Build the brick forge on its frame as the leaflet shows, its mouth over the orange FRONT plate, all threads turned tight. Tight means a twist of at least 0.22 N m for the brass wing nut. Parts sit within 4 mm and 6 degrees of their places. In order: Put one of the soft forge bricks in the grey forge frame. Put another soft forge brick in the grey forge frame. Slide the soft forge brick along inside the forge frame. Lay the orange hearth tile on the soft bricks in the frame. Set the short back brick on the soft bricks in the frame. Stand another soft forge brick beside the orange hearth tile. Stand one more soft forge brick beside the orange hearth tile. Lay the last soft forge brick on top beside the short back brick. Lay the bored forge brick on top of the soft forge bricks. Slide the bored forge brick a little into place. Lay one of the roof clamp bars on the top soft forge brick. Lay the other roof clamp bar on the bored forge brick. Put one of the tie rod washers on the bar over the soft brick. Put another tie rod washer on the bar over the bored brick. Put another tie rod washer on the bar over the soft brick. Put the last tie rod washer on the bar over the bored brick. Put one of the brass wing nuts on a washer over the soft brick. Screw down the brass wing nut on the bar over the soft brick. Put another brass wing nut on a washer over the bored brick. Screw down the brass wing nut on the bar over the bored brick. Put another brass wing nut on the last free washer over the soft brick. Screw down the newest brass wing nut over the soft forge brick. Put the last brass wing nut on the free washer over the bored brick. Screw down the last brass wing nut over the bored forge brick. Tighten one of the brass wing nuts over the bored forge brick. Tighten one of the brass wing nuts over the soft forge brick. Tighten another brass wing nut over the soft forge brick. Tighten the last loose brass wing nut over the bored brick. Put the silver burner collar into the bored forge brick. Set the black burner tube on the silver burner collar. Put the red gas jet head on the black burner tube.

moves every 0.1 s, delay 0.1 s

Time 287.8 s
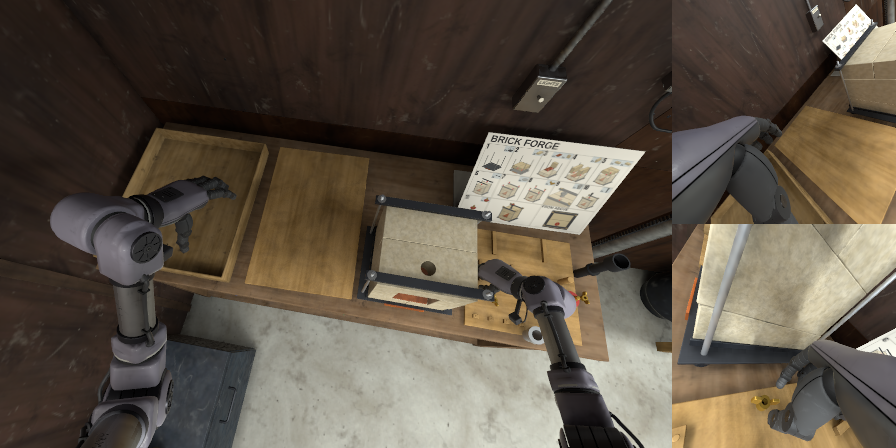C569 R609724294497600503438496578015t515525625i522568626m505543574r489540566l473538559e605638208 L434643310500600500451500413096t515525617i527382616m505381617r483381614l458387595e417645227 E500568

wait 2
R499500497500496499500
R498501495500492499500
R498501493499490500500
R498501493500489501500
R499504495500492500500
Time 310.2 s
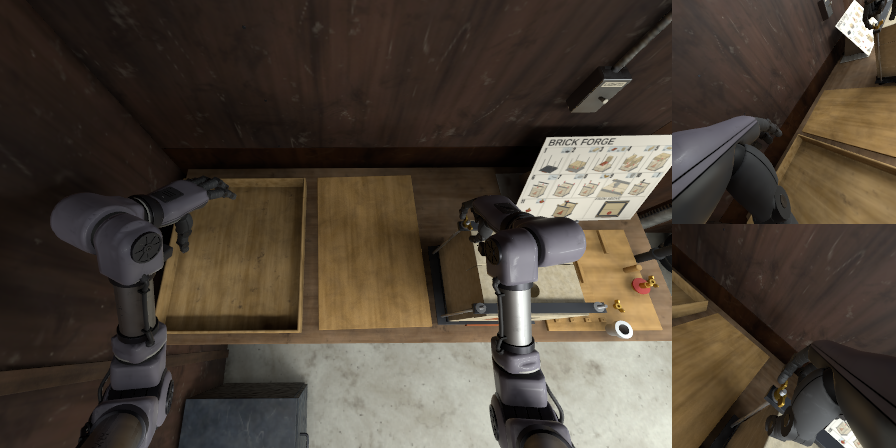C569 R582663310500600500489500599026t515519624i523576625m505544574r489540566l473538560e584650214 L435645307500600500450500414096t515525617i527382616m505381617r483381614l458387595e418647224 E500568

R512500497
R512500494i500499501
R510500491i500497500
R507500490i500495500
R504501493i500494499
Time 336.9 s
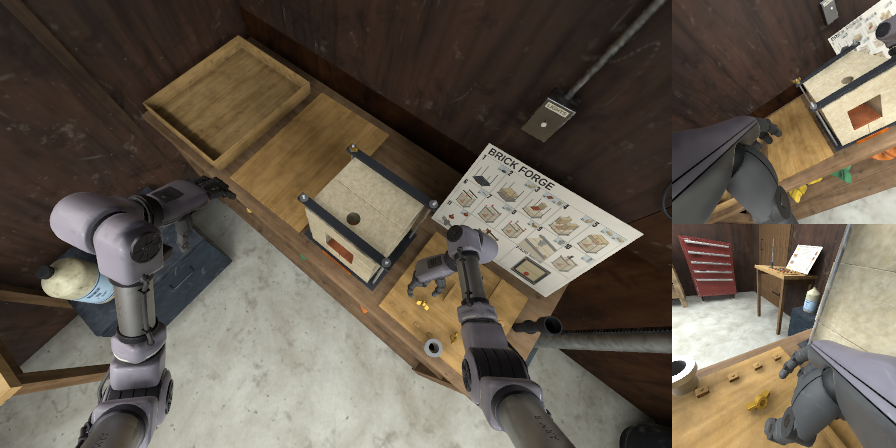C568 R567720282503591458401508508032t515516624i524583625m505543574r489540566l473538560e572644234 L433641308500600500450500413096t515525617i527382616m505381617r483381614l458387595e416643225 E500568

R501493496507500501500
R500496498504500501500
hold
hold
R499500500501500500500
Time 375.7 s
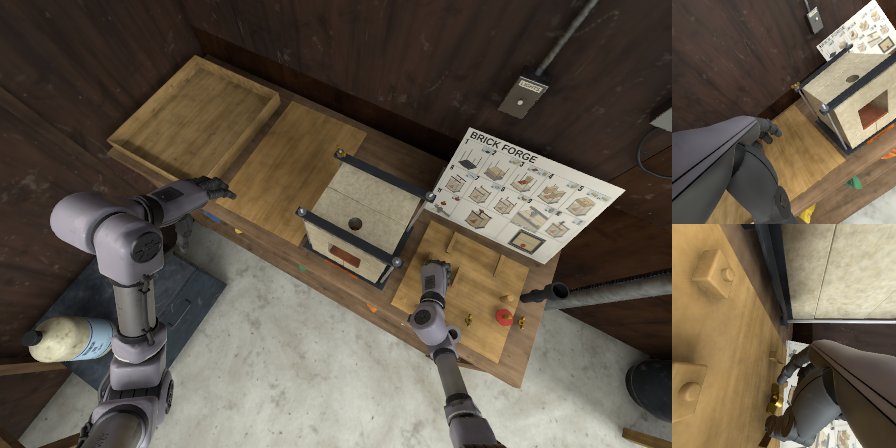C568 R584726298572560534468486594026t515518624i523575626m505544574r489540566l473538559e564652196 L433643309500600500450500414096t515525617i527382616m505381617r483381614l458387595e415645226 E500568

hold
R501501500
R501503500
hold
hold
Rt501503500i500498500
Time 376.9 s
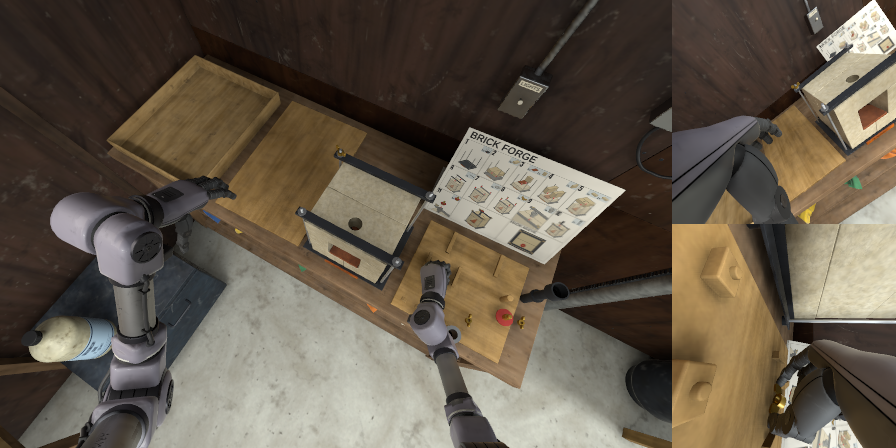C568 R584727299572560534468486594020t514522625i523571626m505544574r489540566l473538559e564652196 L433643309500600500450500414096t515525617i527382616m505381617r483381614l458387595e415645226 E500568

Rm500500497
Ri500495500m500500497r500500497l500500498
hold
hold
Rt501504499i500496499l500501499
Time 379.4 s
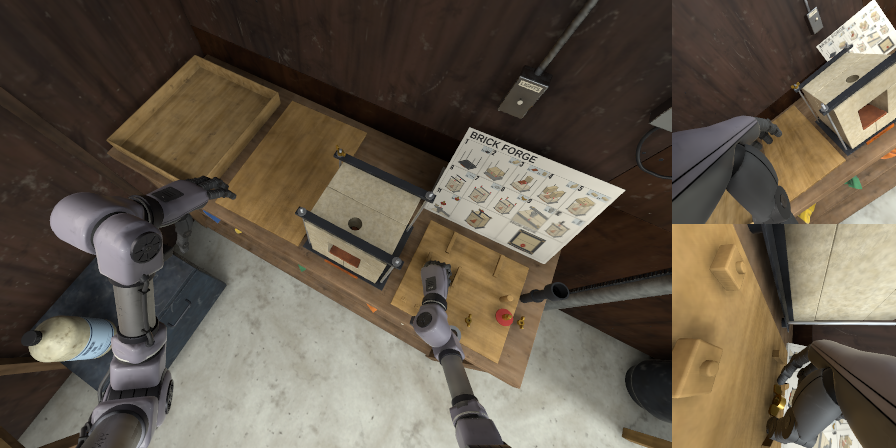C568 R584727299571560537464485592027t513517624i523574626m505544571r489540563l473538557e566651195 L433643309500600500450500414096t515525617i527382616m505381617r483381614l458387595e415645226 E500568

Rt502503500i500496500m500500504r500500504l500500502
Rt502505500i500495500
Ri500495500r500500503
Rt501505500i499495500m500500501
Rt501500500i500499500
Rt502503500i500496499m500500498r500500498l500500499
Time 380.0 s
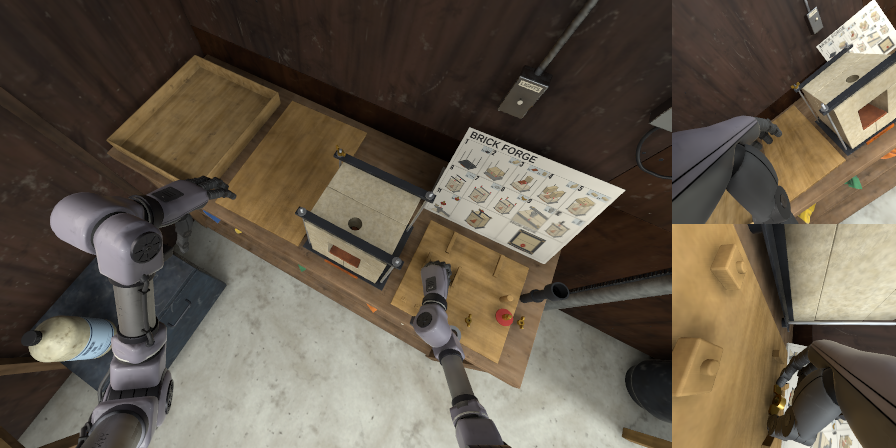C568 R584727299571560537464485592021t514520624i522570626m505544574r489540566l473538559e566651195 L433643309500600500450500414096t515525617i527382616m505381617r483381614l458387595e415645226 E500568

Rm500500497r500500497l500500498
Rt502505500i500495499m500500497
Rm500500497r500500497l500500498
Rr500501498
hold
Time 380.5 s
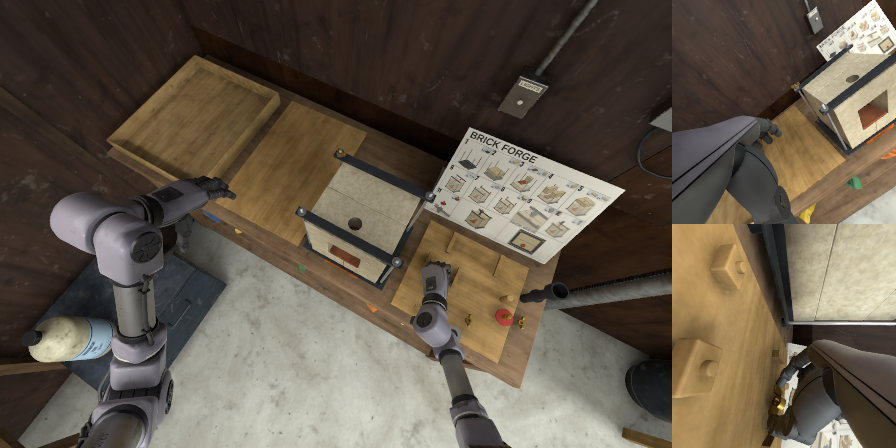C568 R584727299571560537464485592021t514520625i522569626m505544571r489540563l473538557e566651195 L433643309500600500450500414096t515525617i527382616m505381617r483381614l458387595e415645226 E500568

Rt501502500i500498500
Rt500499500i500499500m500500501r500499501l500500501
Ri500501500
Rt500499500
R501500500t500499500i500501500
Rt500498500i500501500
Rt501496500i500502500
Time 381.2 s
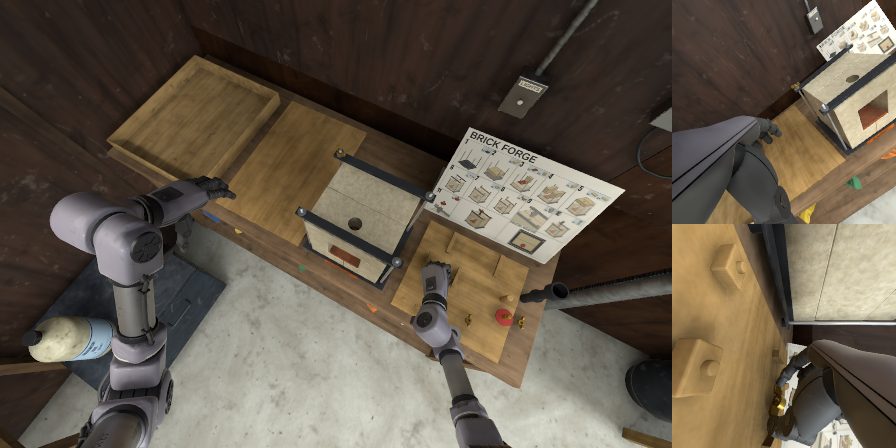C568 R584727299570560537464485592023t513519625i523570626m505544571r489540563l473538557e566651195 L433643309500600500450500414096t515525617i527382616m505381617r483381614l458387595e415645226 E500568

Rt501496500i500502500
Rt501496500
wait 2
R500500500500499500500
R500500500499498499500
R501499500t502499500
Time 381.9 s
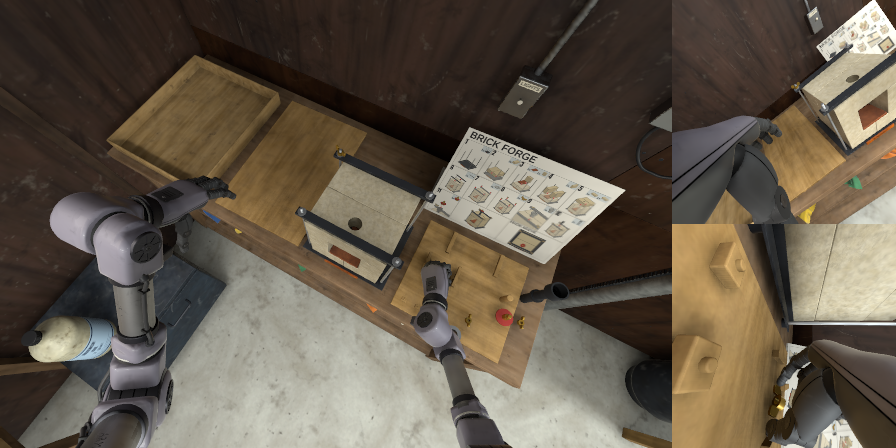C568 R584727299570560537464485592028t513515624i523572626m505544571r489540563l473538557e567651195 L433643309500600500450500414096t515525617i527382616m505381617r483381614l458387595e415645226 E500568

R501499500500499500500
R500499500500498500500t500502500i500502500m500500501r500500501
R500500500t500503500m500500502r500500502l500500501
R501501500t500504500m500500502r500500502
R501502500m500500502r500500502l500500502
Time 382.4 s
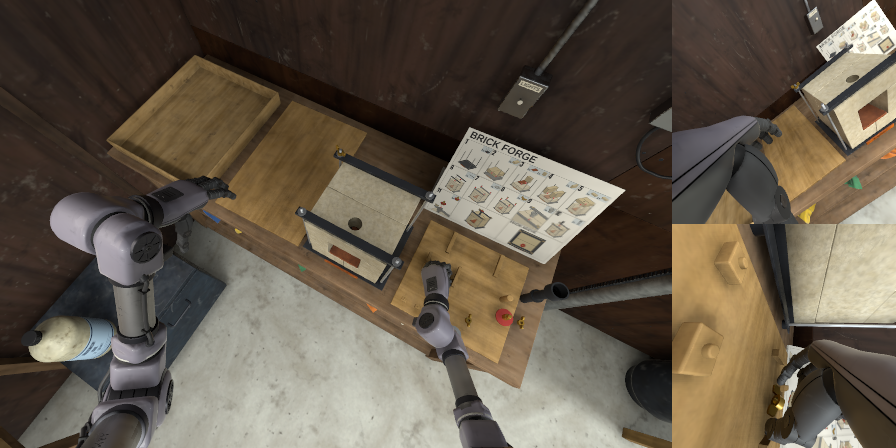C568 R584727299570560539461487591028t514516624i523574626m505544572r489540564l473538558e568651195 L433643309500600500450500414096t515525617i527382616m505381617r483381614l458387595e415645226 E500568

R500501500
Rt501502500
hold
Ri500497500m500500501r500500501
Rt501505500i499494500
Rt501505500
Rt501505500i499494500
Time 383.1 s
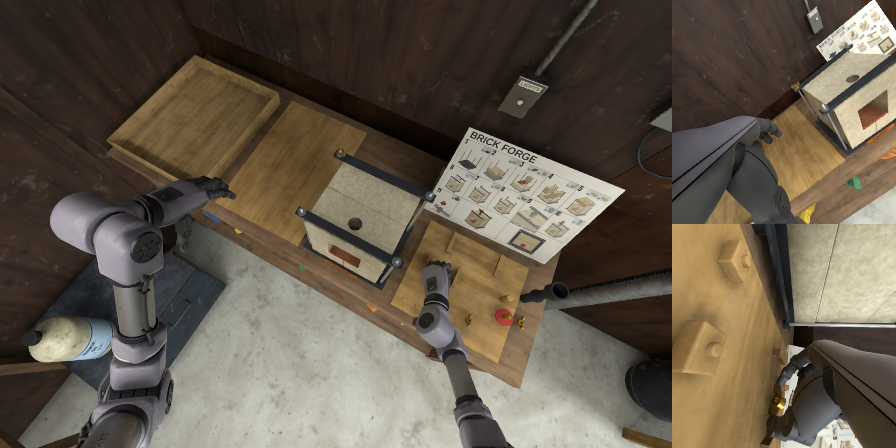C568 R584727299570560539461487591022t514520624i523571626m505544574r489540566l473538559e568651195 L433643309500600500450500414096t515525617i527382616m505381617r483381614l458387595e415645226 E500568

Rt501502500i500496499
Rt501503499i500495498m500500498r500501498l500500498
Rm500500497r500500497
Ri500496499m500500497l500500497
Rm500500497r500500497
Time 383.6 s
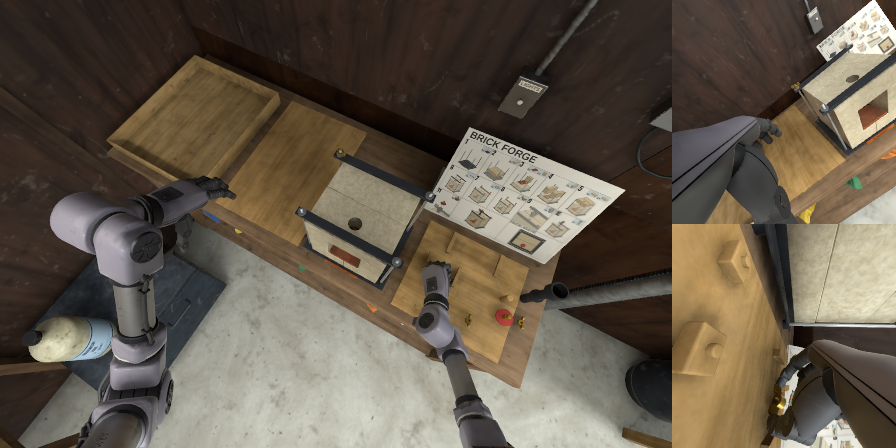C568 R584727299570560539461486591021t514520624i522569625m505544572r489540564l473538558e568651195 L433643309500600500450500414096t515525617i527382616m505381617r483381614l458387595e415645226 E500568

hold
hold
R500497501499505501500
R500494502499510502500
R499493502498514505500
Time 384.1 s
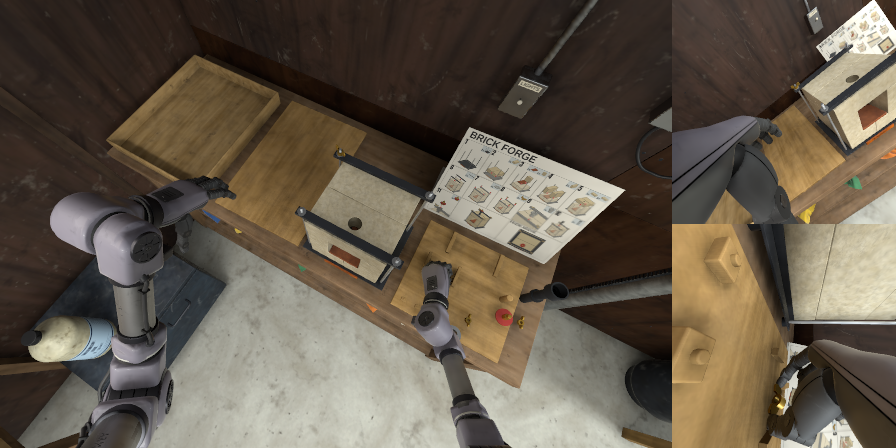C568 R585726299571561535465487593021t514520624i522569625m505544570r489540562l473538556e566651195 L433643309500600500450500414096t515525617i527382616m505381617r483381614l458387595e415645226 E500568

R500493501497516507500
R499493499497513510500
R499494498496508512500
R500495496495505515500
R499496496495502517500
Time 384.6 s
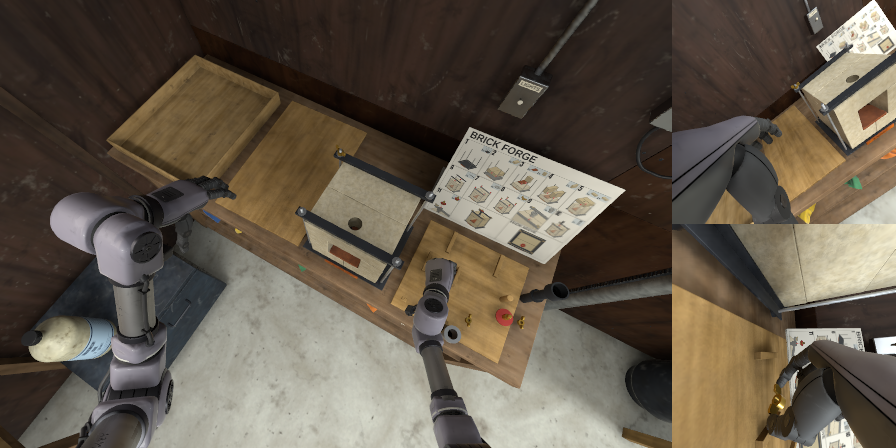C568 R584724298564576516488489599021t514520624i522569625m505544570r489540562l473538556e557652195 L433643309500600500450500414096t515525617i527382616m505381617r483381614l458387595e415645226 E500568

R499497495495498516500
R500498494495494515500
R500499494495492515500
R499500495495492515500
R499500495494491515500
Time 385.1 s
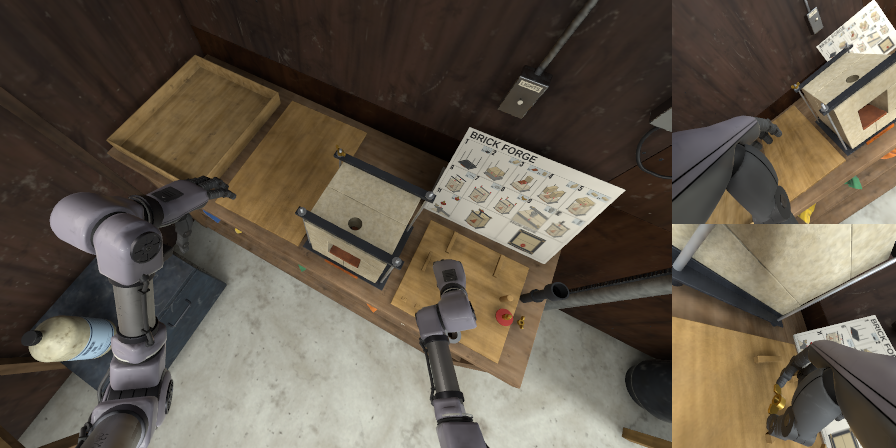C568 R583723295537592512482494598021t514520624i522569625m505544570r489540562l473538556e558651192 L433643309500600500450500414096t515525617i527382616m505381617r483381614l458387595e415645226 E500568

R498500496493490514500
R498500496493489514500
R499500496493490514500
R500500495492490514500
R499500496492489514500
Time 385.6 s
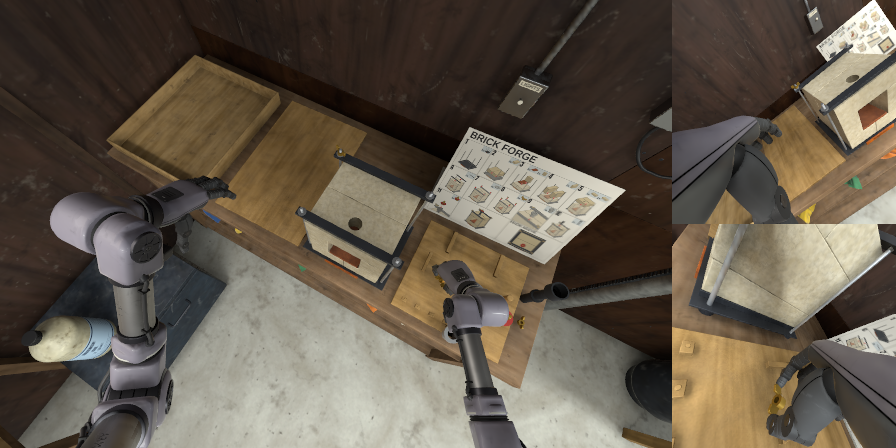C568 R581724292510599505465499594021t514520624i522569625m505544570r489540562l473538556e571650192 L433643309500600500450500414096t515525617i527382616m505381617r483381614l458387595e415645226 E500568

R499500496491490514500t500504500m500500499l500501499
R500500496489490513500
R500501496489490512500
R499501497489491512500
R499501496488491512500
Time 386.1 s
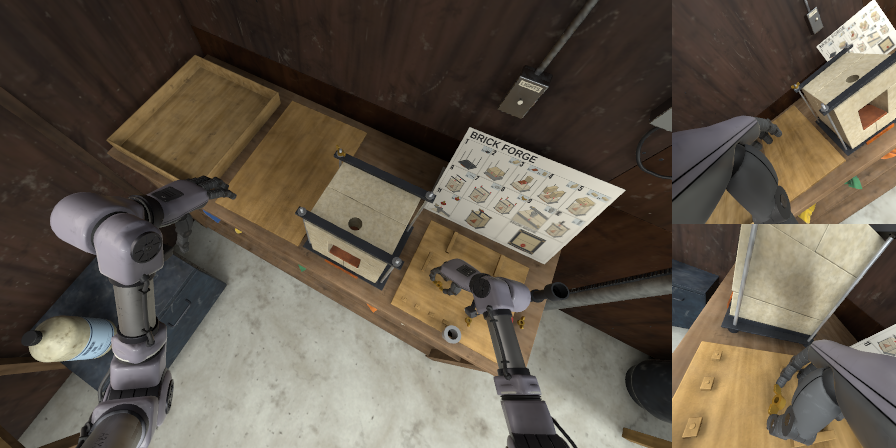C568 R579724289487598487447504585021t514520624i522569625m505544569r489540562l473539555e585647200 L433643309500600500450500414096t515525617i527382616m505381617r483381614l458387595e415645226 E500568

R500501497489491511500
R500502498488492511500
R500503498487493512500
R500504499487494511500
R500506499487495510500
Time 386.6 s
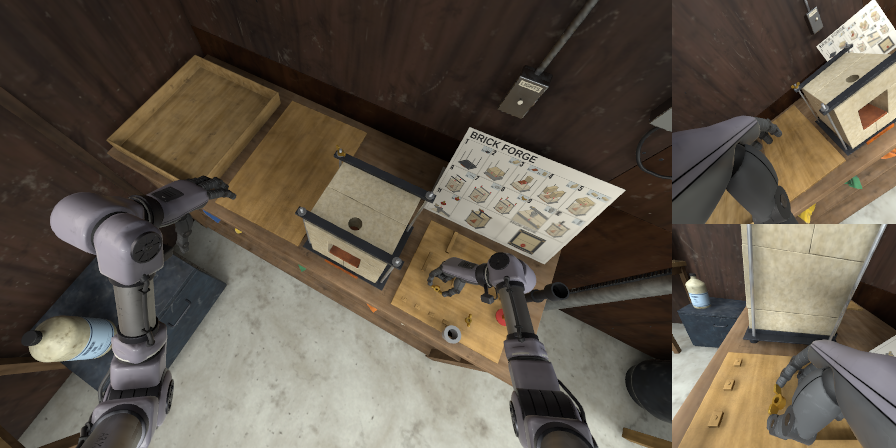C568 R578724286470588464433508574021t514520624i522569625m505544569r489540562l473539555e588645217 L433643309500600500450500414096t515525617i527382616m505381617r483381614l458387595e415645226 E500568

R499505500490497508500
R500503501493498505500
R500503500495499503500
R500503500
R500502500499500500500
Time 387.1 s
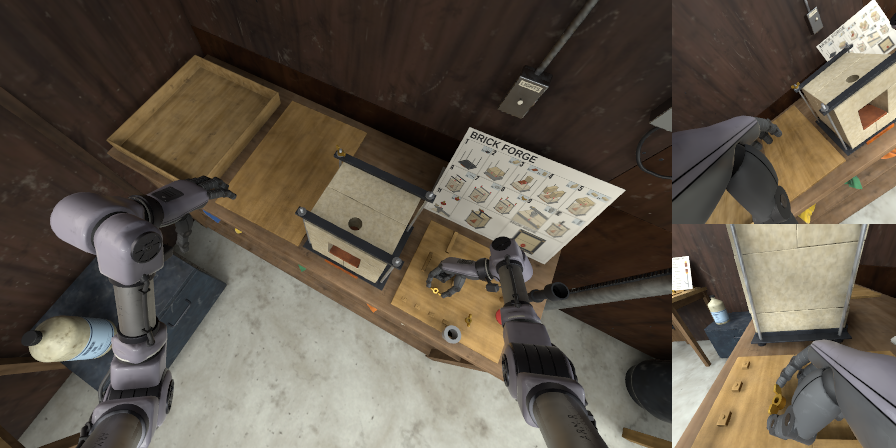C568 R577726286462578450429510570021t514520624i522569625m505544569r489540562l473539555e587641236 L433643309500600500450500414096t515525617i527382616m505381617r483381614l458387595e415645226 E500568

R501501500t500503500i500498500
Rt500501500i500499500
Rt500499500i500501500
hold
Rt500499500i500501500
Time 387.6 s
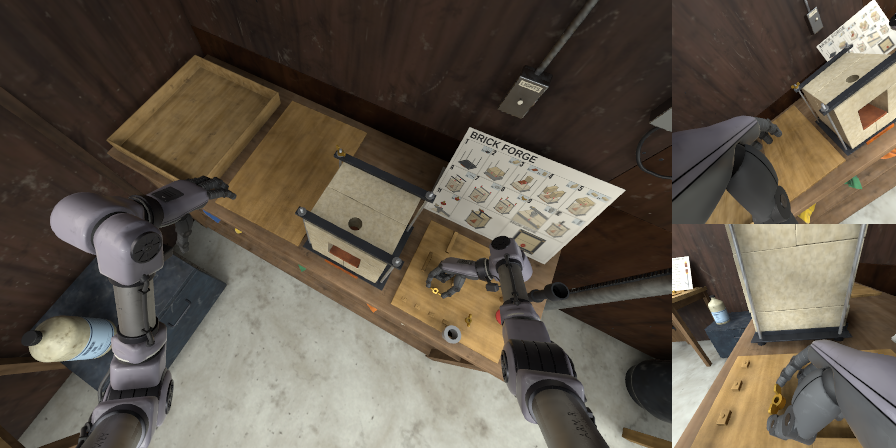C568 R578727286462578450429510569023t514519625i523570626m505544569r489540562l473539555e586641237 L433643309500600500450500414096t515525617i527382616m505381617r483381614l458387595e415645226 E500568

Rt500499500i500501500
Rt500497500i500503500
Rt501496500i501505500m500500502r500500501l500500501
Rt501498500m500500503r500500503l500499503
Rm500500504
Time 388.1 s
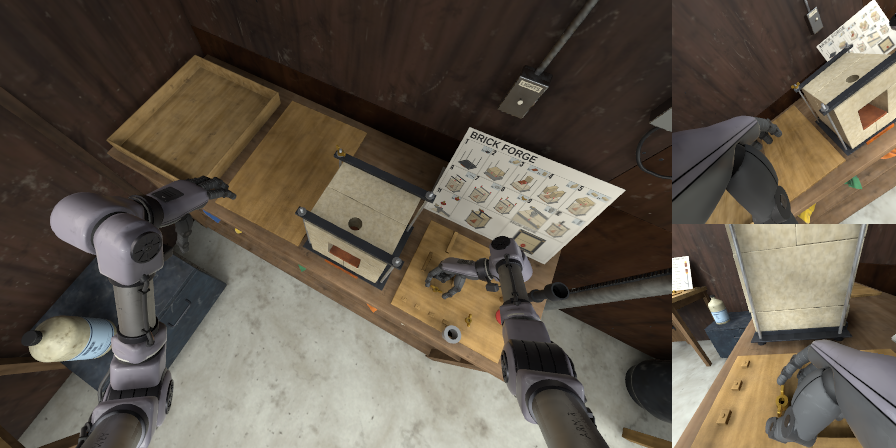C568 R578727286462578450429510569028t514516625i523574626m505544570r489540562l473539556e586641237 L433643309500600500450500414096t515525617i527382616m505381617r483381614l458387595e415645226 E500568

Ri500501500m500500503r500500503l500499503
hold
R500499500m500500501
R500493500504500497500
R499486499508500493500
R498485496511503491500
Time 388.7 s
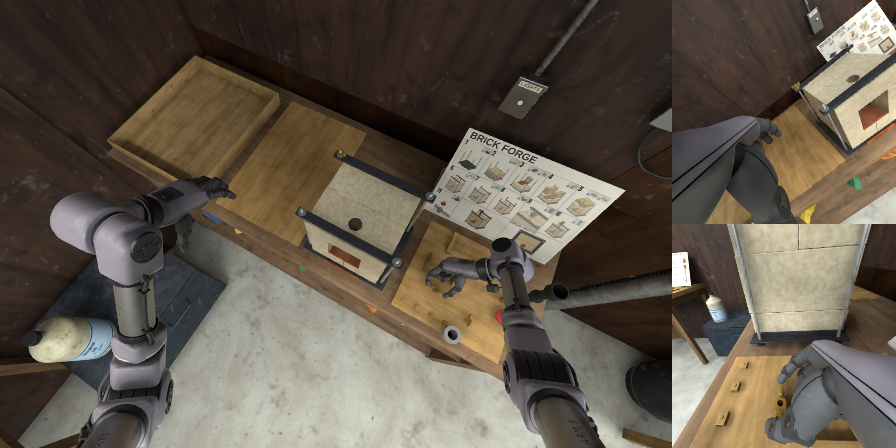C568 R578725286465581453429510570029t514516625i523576626m505544574r489540566l473537559e587642233 L433643309500600500450500414096t515525617i527382616m505381617r483381614l458387595e415645226 E500568

R498486497512507490500
R499489496512509489500
R498492497512510490500
R498493498511510490500
R498493497511510490500
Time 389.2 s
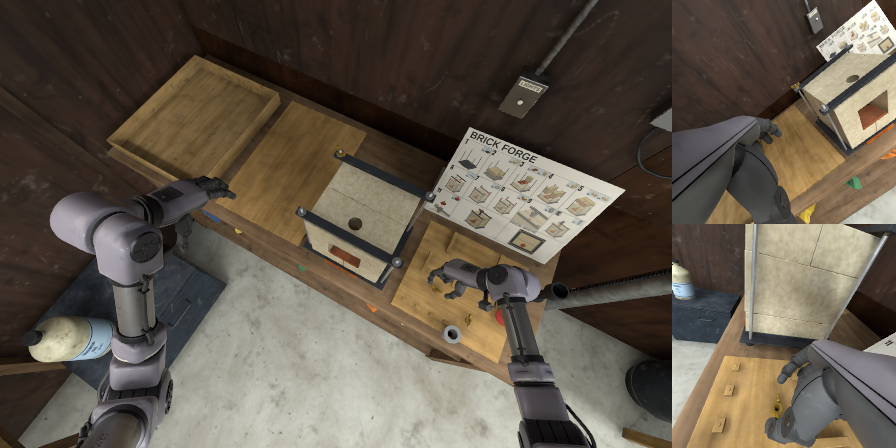C568 R578719286479595476442507581029t514516625i523576626m505544574r489540566l473537559e590646206 L433643309500600500450500414096t515525617i527382616m505381617r483381614l458387595e415645226 E500568

R498494498509508492500
R499496498507506494500
R500498500504503497500
hold
hold
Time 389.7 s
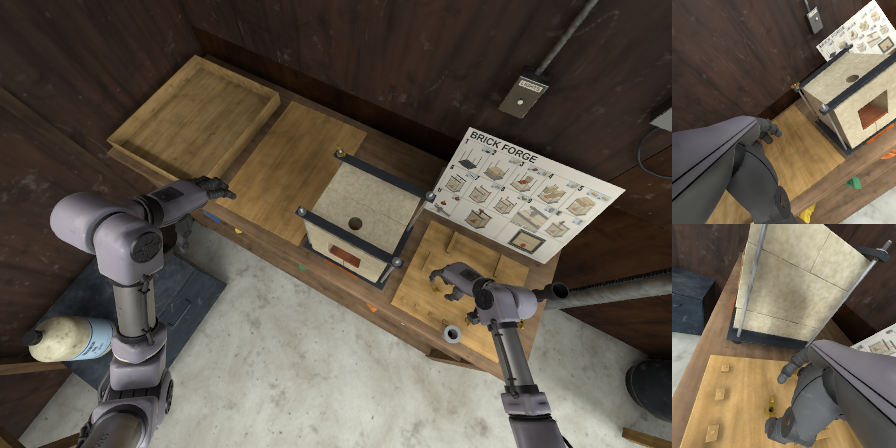C568 R578716285488599490452503587029t514516625i523576626m505544574r489540566l473537559e587646193 L433643309500600500450500414096t515525617i527382616m505381617r483381614l458387595e415645226 E500568

R500500500
hold
hold
R504489502501503499500t501504500i500496500
R508479506501505498500t501506500i500495500
R517486511502509497500i499495500
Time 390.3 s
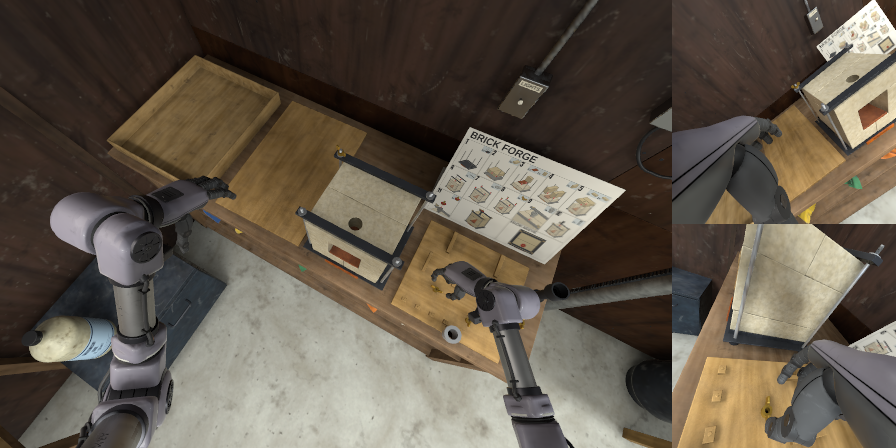C568 R579713286488599491454503589026t515518625i523574626m505544574r489540566l473537559e588645192 L433643309500600500450500414096t515525617i527382616m505381617r483381614l458387595e415645226 E500568

R524500517503514496500t500505500i500495500
R526508518504516496500t500501500i500498500
R526509519504516496500t500504499i500496499m500500499r500500499l500500499
R526510519504515495500t500501500i500499500m500500501r500500501l500500501
R525510518504515495500t500502500i500498500r500500501l500500501
